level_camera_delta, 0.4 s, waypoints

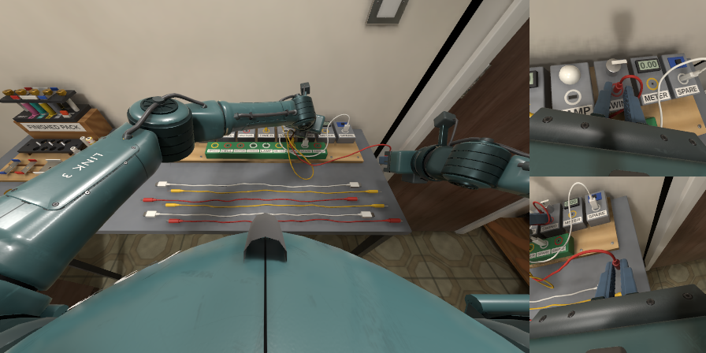R 328 367 343, 0 70 71, 100 0 0, 10. L 143 407 535, 27 71 65, 93 -1 -37, 20. Base. Head 0 52. Camera 470, 0 79 62, 100 0 0

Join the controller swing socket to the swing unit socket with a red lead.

R500500500500500500490 L497484492500500500500
